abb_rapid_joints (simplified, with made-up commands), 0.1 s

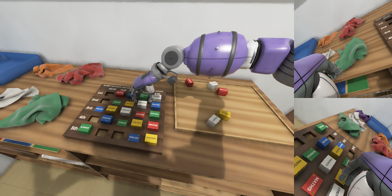R joints 131 42 -105 100 108 -44 -23, 531 -56 871, 0 1 -100, 30 95 1, 50, tips 15 14 124, 24 79 126, 7 79 125, -10 42 61. L joints 7 57 78 125 84 -107 2, 300 474 993, 0 0 -100, -100 0 0, 96, tips 15 12 123, 21 -106 124, 4 -106 125, -13 -107 122. Torso joints 326. Base. Head -10 44. Camera 194 -14 1210, 70 -13 -70, -18 -98 0
T_ROB_R: MoveAbsJ [130.8,42.1,-105.2,99.6,108.2,-43.9,-23.3], v10, fine, tool0;
T_ROB_R: g_MoveTo 49.9;
T_ROB_R: Set_thumb [14.9,14.1,124.4];
T_ROB_R: Set_index [23.9,79.2,125.7];
T_ROB_R: Set_middle [6.7,78.9,125.2];
T_ROB_R: Set_ring [-9.8,42.1,60.9];
T_ROB_L: MoveAbsJ [6.9,56.7,78.2,124.6,84.1,-107.2,2.0], v10, fine, tool0;
T_ROB_L: g_MoveTo 96.0;
T_ROB_L: Set_thumb [15.0,12.0,123.1];
T_ROB_L: Set_index [21.1,-105.7,124.2];
T_ROB_L: Set_middle [4.0,-106.2,125.3];
T_ROB_L: Set_ring [-12.5,-106.9,121.5];
Set_torso [326.5];
Set_base [0.0,0.0,0.0];
Set_head [-10.2,44.3];

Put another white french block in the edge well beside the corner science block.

T_ROB_R: MoveAbsJ [128.4,45.0,-100.0,97.5,116.4,-52.6,-40.6], v300, fine, tool0;
T_ROB_R: g_MoveTo 49.8;
T_ROB_R: Set_thumb [14.9,14.6,124.4];
T_ROB_R: Set_index [23.9,79.5,125.7];
T_ROB_R: Set_middle [6.7,79.0,125.2];
T_ROB_R: Set_ring [-9.8,40.5,65.5];
Set_base [-0.2,0.0,0.0];
